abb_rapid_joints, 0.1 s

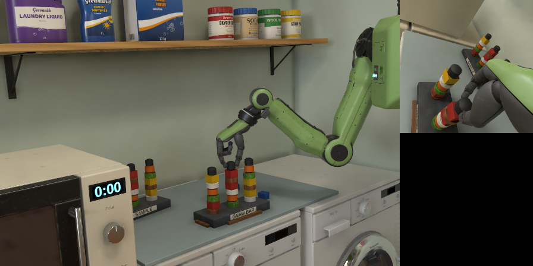R joints 18 -2 116 -97 -4, 532 -138 181, 0 0 -100, 100 6 0, 12, tips 9 27 125, 19 63 125, 7 45 69, -10 42 61. Torso joints 824. Base. Camera 587 1205 508, 3 -99 -17, -100 -2 -5
MoveAbsJ [17.9,-2.4,115.6,-96.6,-3.6], vmax, fine, tool0;
g_MoveTo 11.7;
Set_thumb [9.3,27.4,124.6];
Set_index [19.1,63.1,125.1];
Set_middle [6.7,45.0,69.5];
Set_ring [-10.3,42.1,61.5];
Set_torso [824.2];
Set_base [0.0,0.0,0.0];

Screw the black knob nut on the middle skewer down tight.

MoveAbsJ [17.9,-2.4,115.6,-96.8,-3.6], vmax, fine, tool0;
g_MoveTo 0.2;
Set_thumb [16.7,33.4,123.1];
Set_index [16.1,58.5,123.7];
Set_middle [6.7,45.0,69.1];
Set_ring [-10.3,42.0,61.1];
